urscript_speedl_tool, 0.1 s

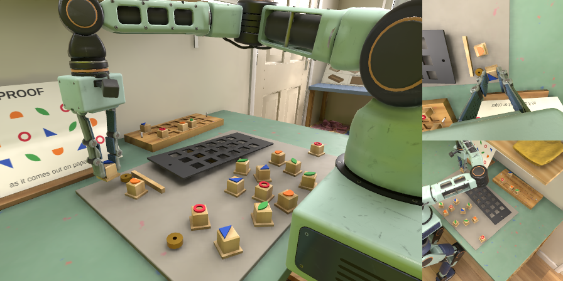R -222 227 463, 0 100 0, -52 0 -86, 25. Base. Camera 301, 0 36 93, 100 0 0

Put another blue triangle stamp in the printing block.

speedl(in_tool([0.068, -0.205, -0.018, 0.01, 0.00, -0.58]), a=5)
rq_move(229)
set_base([0.000, 0.000, 0.00])
